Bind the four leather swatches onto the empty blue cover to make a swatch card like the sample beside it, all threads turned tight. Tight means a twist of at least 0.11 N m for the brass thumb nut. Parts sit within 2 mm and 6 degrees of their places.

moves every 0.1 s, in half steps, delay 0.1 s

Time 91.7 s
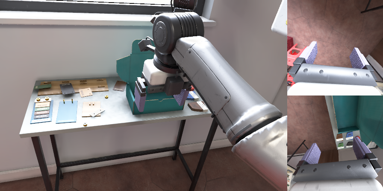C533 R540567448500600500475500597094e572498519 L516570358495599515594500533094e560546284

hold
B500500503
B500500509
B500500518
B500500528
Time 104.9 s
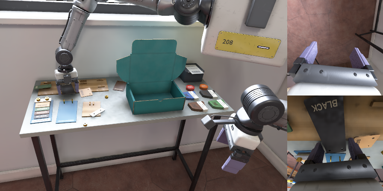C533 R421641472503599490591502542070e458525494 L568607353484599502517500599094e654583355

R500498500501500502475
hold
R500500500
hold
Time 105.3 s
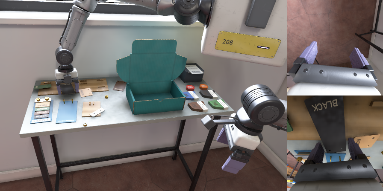C533 R421641472502600490591502542070e458524494 L568607353484599502517500599094e654583355

hold
hold
hold
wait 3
R500496500500498500500
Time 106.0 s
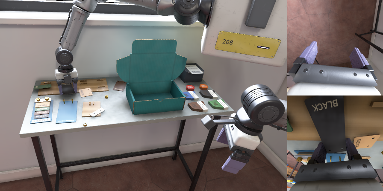C533 R421641472502600490591502542057e458524494 L568607353484599502517500599094e654583355

R500492500500494500500
R501486497498484501500
R502480495499470503500
R502476490500452504500
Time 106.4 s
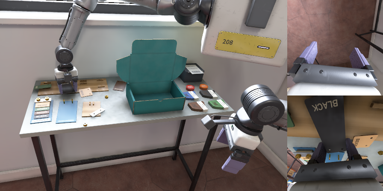C533 R422639472502599490587503550057e458523495 L568607353484599502517500599094e654583355

R503474488501436506500
R504476483501424508500
R505478481501414508500
R505482476501410506500
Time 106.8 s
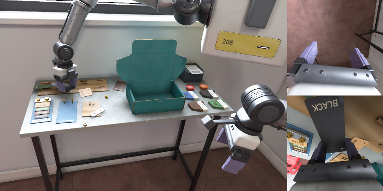C533 R422633468502600492544506590057e459519497 L568607353484599502517500599094e654583355

R506484473501410506500
R508486473503410507500
R507490471503408507500
R507494471502408506500
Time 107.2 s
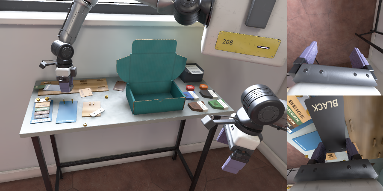C533 R424630462501600495477505597057e460519498 L568607353484599502517500599094e654583355

R507498471500408504500
R508502473502408504500
R507508471502408504500
R507512471502408504500
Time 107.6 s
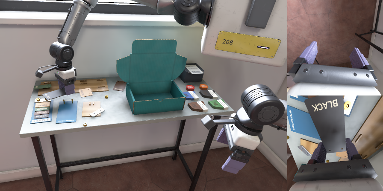C533 R425630457501600496426503567057e459520497 L568607353484599502517500599094e654583355

R506514473502410504500
R507516480502416504500
R506520482503426503500
R503520488503440501500
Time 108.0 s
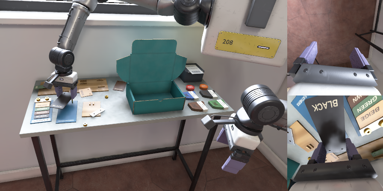C533 R427634452500600498400501509057e458524494 L568607353484599502517500599094e654583355

R502516490501456502500
R501512497501474502500
R500508500500488500500
hold
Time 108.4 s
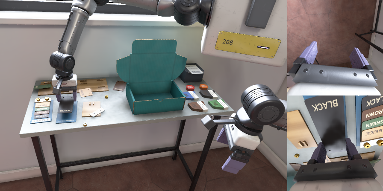C533 R427637450500600499402500481057e457526492 L568607353484599502517500599094e654583355

hold
R500500500500500500500
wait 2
R500504500
R500506500500498500500
R500508500
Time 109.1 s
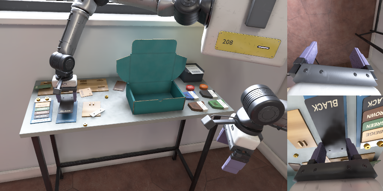C533 R427637450500600499402500480057e457527491 L568607353484599502517500599094e654583355

R500508500
R500508500
R500506500
R500504500
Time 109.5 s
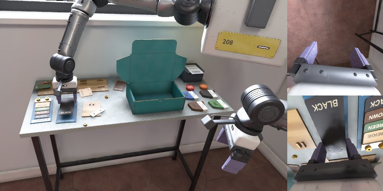C533 R427639450500600499402500479057e456528491 L568607353484599502517500599094e654583355

hold
hold
hold
R500502500499500498500
R500506500
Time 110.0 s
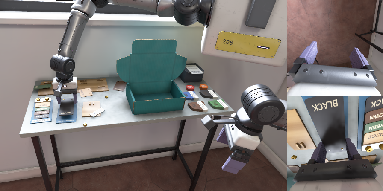C533 R427640450500600499402500479057e456528490 L568607353484599502517500599094e654583355

hold
R497502499
R496502502
R499502503
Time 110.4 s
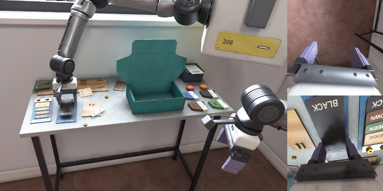C533 R427641450501600499402501479057e456529490 L568607353484599502517500599094e654583355

R503500501
R503500497
hold
R500502500
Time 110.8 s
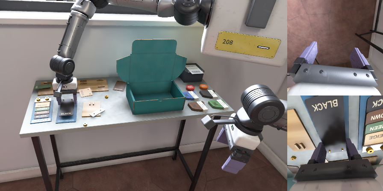C533 R427641450501600499402501479057e456529490 L568607353484599502517500599094e654583355

R499504503
R499508503
R500510500
R500510500
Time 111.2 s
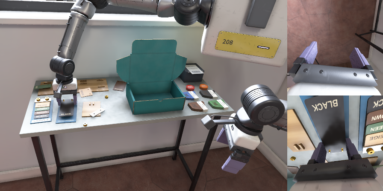C533 R427642450501600499402501479057e456530489 L568607353484599502517500599094e654583355

R500508500
R500508500
hold
R500502500500500500511
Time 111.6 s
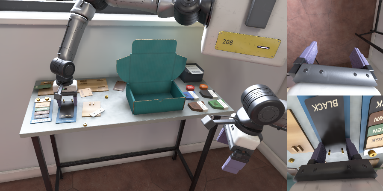C533 R427644450501600499402501479057e456531488 L568607353484599502517500599094e654583355

R500500500
hold
hold
hold
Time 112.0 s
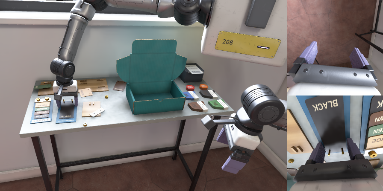C533 R427644450501600499402501479068e456531488 L568607353484599502517500599094e654583355

hold
R499494503
R497488508
R493480520502502499503
R493472534506504498500
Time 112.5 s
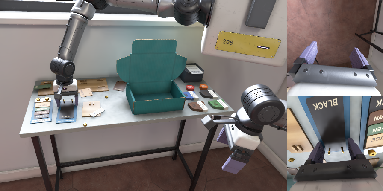C533 R427642451501600499402501479068e456529490 L568607353484599502517500599094e654583355

R501466552509506496500e512470532
R509464568511508495500
R526470580512510497500
R541480585514510496500
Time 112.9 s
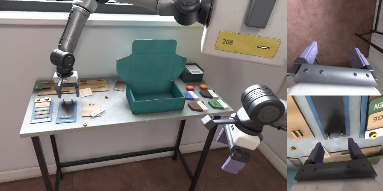C533 R427636461503600504401504484071e458524495 L568607353484599502517500599094e654583355

R558490584514510496500
R570498577514510496500
R580504575514512498500
R582508569515512500500
